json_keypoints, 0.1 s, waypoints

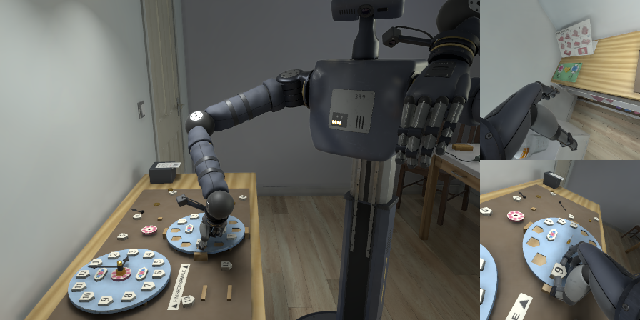R 440 -300 45, 19 -22 -96, -77 -64 0, 13, tips 18 27 107, 18 66 108, 6 45 63, -10 43 56, -22 42 51. L 475 268 456, 0 0 -100, -100 0 0, 96, tips 15 12 123, 21 -106 124, 4 -106 125, -12 -107 122, -28 -104 102. Base. Camera 1042 403 607, -71 -64 -30, -66 75 -2
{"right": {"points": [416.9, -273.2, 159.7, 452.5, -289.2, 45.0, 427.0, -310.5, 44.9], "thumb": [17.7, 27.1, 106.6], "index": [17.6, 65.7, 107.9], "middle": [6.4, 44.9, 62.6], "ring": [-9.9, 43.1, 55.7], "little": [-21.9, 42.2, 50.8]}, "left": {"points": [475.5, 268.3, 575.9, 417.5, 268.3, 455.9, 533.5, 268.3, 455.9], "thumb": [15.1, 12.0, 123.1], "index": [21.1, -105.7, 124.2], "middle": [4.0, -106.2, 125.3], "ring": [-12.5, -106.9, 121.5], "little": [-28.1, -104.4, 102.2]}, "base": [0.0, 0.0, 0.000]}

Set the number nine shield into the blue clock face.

{"right": {"points": [417.9, -272.5, 154.1, 448.2, -292.8, 39.4, 432.8, -305.6, 39.3], "thumb": [18.3, 32.6, 104.0], "index": [18.6, 59.6, 105.4], "middle": [6.5, 45.0, 62.6], "ring": [-10.0, 43.3, 55.6], "little": [-21.3, 41.5, 51.5]}, "left": {"points": [475.5, 268.1, 575.8, 417.5, 268.1, 455.8, 533.5, 268.1, 455.8]}}
